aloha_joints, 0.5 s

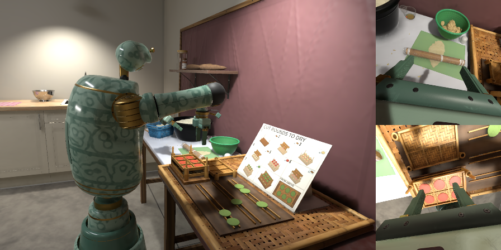R joints 112 6 -104 88 -105 94 51, 464 22 214, -1 -2 -100, 0 -100 2, 66. L joints 39 98 -52 136 39 -50 -90, 461 403 203, 77 4 -64, 5 -100 -1, 110. Torso joints 290. Base. Camera -45 -1102 563, 35 91 -21, 93 -35 3
[0.678, 1.705, -0.913, 2.365, 0.673, -0.880, -1.574, 1.00, 1.947, 0.108, -1.820, 1.544, -1.834, 1.648, 0.890, 0.60, 0.290, 0.000, 0.000, 0.000]

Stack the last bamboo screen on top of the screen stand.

[0.678, 1.705, -0.913, 2.365, 0.672, -0.879, -1.574, 1.00, 1.883, 0.050, -1.864, 1.319, -1.830, 1.624, 0.737, 0.74, 0.290, 0.000, 0.000, 0.000]
